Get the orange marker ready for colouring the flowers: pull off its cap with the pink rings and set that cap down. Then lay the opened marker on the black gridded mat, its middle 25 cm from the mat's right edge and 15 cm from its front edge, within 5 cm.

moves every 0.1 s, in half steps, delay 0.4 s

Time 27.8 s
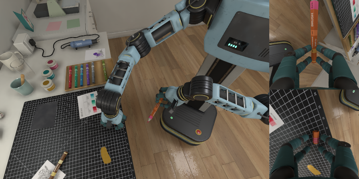C556 R468644306492600502598508481030t519479630i519526630m481519631r481480631e501590377 L526633329456585530429447546007t519511630i519488630m481488630r481511630e621613304

R587444533488524466500
R600462537488526461500i500497500
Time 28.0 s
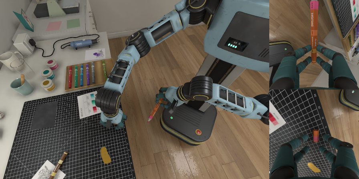C556 R469641306492600501598508481038t519478631i519532631m481521631r481478631e500589377 L525633329456585530429447546007t519511630i519488630m481488630r481511630e621613304

R603470540486528459500
R606474539486528457500e502514571
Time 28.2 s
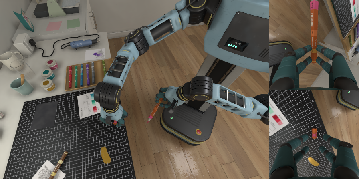C556 R471633306495600500598505479035t519477631i519528631m481522631r481478631e499588379 L526633329456585530429447546007t519511630i519488630m481488630r481511630e621613304

R606474539486528457500
R606476539485528455500
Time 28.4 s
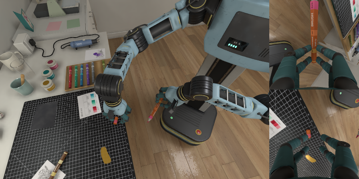C556 R477628309502600497596497473031t519477631i519524631m481522631r481478631e498588382 L526633329456585530429447546007t519511630i519488630m481488630r481511630e621613304

R603488534486524459500
R597508523489522465500 Lt500475486
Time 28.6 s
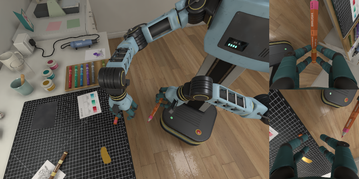C556 R485626311512599493593487467029t519477631i519523631m481522631r481478631e498589387 L526633329456585530429447546007t519511630i519488630m481488630r481511630e621613304

R582528509492516473500i500498500m500498500r500502500
R564544497495510482500t500504499i500492498m500493498r500507498
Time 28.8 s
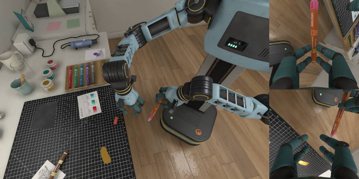C556 R493624314521597487589475461029t519477631i519522631m481522631r481478631e498590393 L526633329456585530429447546007t519511630i519488630m481488630r481511630e621613304

R545550490t500501500i500498500m500499500r500502500
R534550488t500504499i500494498m500494498r500506498
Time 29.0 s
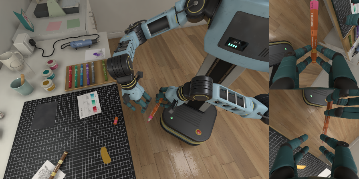C556 R501623317530593481582465456029t519477631i519522631m481522631r481478631e499591400 L526633329456585530429447546007t519511630i519488630m481488630r481511630e621613304

R524540489t500499501i500500501m500500501r500500501
R515526492t500503500i500494499m500495499r500506499
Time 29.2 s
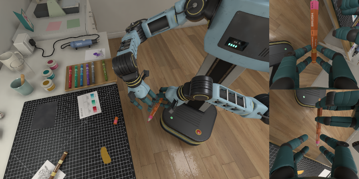C556 R508624318536590477577457453029t519477631i519522631m481522631r481478631e500592404 L526633329456585530429447546007t519511630i519488630m481488630r481511630e621613304

Rt500500501i500500501m500501501r500500501
Rt500504499i500494498m500494499r500506498
